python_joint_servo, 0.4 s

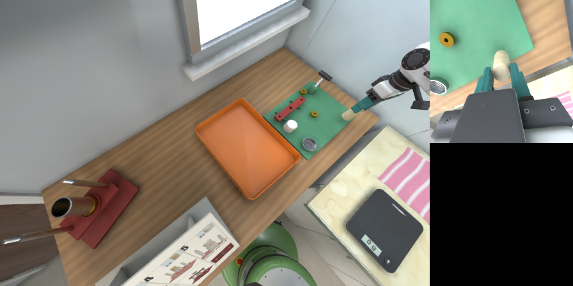R joints 98 67 -90 96 67 -92 -3, 642 -457 105, 0 0 -100, 1 -100 0, 32. Torso joints 525. Base. Head -17 69. Camera 496 178 570, 35 -11 -93, -30 -96 0
arm.servo_j([1.717, 1.171, -1.575, 1.680, 1.175, -1.611, -0.052])
arm.gripper.move(0.032)
torso.move(0.525)
base.move(0.000, 0.000, 0.000)
head.move(-0.300, 1.201)

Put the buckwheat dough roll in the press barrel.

arm.servo_j([1.658, 1.159, -1.536, 1.890, 1.189, -1.727, 0.184])
arm.gripper.move(0.031)
head.move(-0.300, 1.199)
